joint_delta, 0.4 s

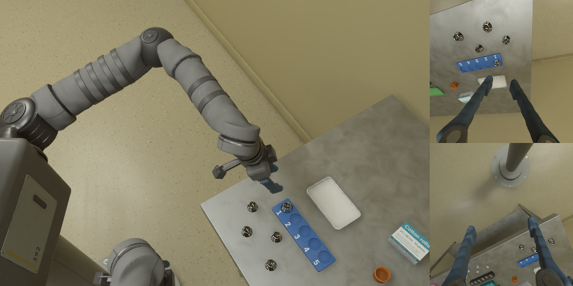R joints 102 38 -85 122 -114 117 -146, 400 -115 215, 0 0 -100, -21 98 0, 124. L joints 102 37 -99 93 -128 98 -141, 641 199 178, 32 8 -94, -21 98 1, 42. Camera 610 -281 1168, -11 51 -86, 99 7 -9

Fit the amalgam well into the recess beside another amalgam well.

R500500500500500500500500 L388470489473365375612499
